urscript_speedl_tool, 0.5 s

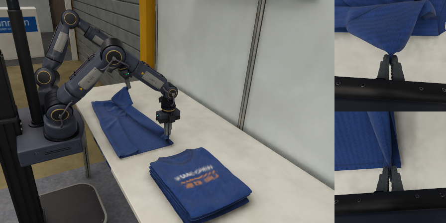R 20 664 1116, 0 100 0, 88 0 48, 5. L -228 591 1552, 20 97 11, -48 0 88, 5. Base. Camera 733, 1 44 90, 100 -3 0

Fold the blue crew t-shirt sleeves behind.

speedl(in_tool([-0.001, -0.001, 0.001, 0.00, 0.00, 0.00]), a=5) # right
rq_move(244) # right
speedl(in_tool([-0.006, -0.001, 0.010, -0.01, 0.00, 0.00]), a=5) # left
rq_move(245) # left
set_base([0.000, 0.000, 0.000])
